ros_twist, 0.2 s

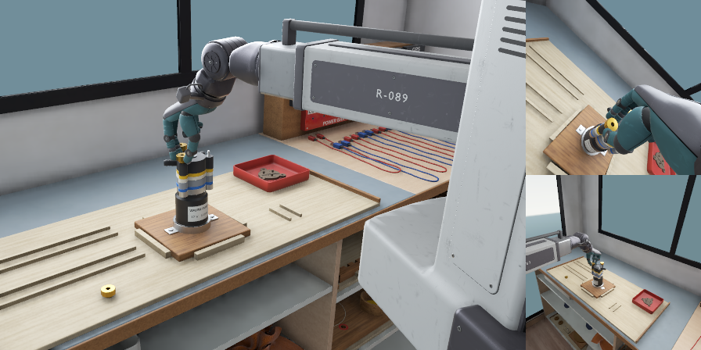R 594 347 199, -1 0 -100, 88 47 -1, 16, tips 15 32 121, 23 63 122, 6 64 123, -8 28 66, -17 30 57. Base. Camera -399 533 572, 87 -31 -38, -32 -95 3

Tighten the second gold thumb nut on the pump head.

twist: {linear: {x: 0.002, y: 0.003, z: 0.002}, angular: {x: 0.00, y: -0.04, z: -2.11}}
gripper: {position: 0.002}
thumb: {thumb_x: 0.000, thumb_y: 0.000, thumb_z: 0.000}
index: {index_x: 0.000, index_y: 0.000, index_z: 0.000}
middle: {middle_x: 0.000, middle_y: 0.000, middle_z: 0.000}
ring: {ring_x: -0.004, ring_y: -0.001, ring_z: -0.008}
little: {little_x: -0.002, little_y: 0.005, little_z: -0.005}
cmd_vel: {linear: {x: 0.000, y: 0.000}, angular: {z: 0.00}}
